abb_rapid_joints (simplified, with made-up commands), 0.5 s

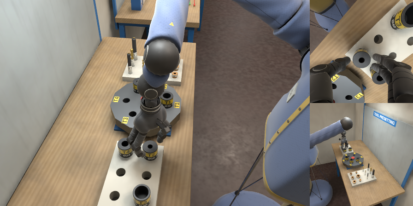R joints 117 6 -108 118 -64 16 147, 553 150 107, 2 2 -100, 57 82 2, 61, tips 0 -43 177, 15 41 178, -15 41 178. Torso joints 614. Base. Camera 360 629 805, 25 -67 -70, -94 -34 0
MoveAbsJ [117.3,5.6,-107.7,117.6,-64.0,16.0,146.7], v10, fine, tool0;
g_MoveTo 60.9;
Set_thumb [0.0,-42.5,176.6];
Set_index [15.2,40.9,178.3];
Set_middle [-15.2,40.8,178.5];
Set_torso [613.9];
Set_base [0.0,0.0,0.0];

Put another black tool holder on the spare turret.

MoveAbsJ [115.8,5.2,-108.5,117.7,-63.8,14.1,146.7], v40, fine, tool0;
g_MoveTo 48.6;
Set_thumb [0.0,-35.9,176.6];
Set_index [15.2,34.4,178.3];
Set_middle [-15.2,33.1,178.5];
